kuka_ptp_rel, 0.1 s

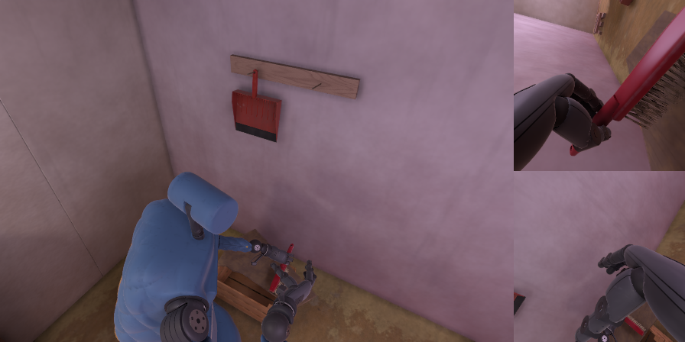R joints 60 54 -17 144 -99 56 -71, 477 -91 933, -14 98 -17, 96 9 -27, 96, tips 17 -13 122, 29 106 123, 6 107 125, -18 107 121. L joints 10 11 3 79 -129 11 93, 556 347 332, 49 40 -77, -77 61 -18, 16, tips 16 -28 123, 25 -60 125, 6 -61 125, -14 -63 120. Torso joints 90. Camera 332 -645 1780, 6 77 -63, 100 -8 -1

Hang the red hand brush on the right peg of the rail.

L: PTP_REL {A1 -1.16, A2 -1.32, A3 0.51, A4 1.84, A5 -1.91, A6 -2.21, A7 -1.89}
L: GRIP(1.2)
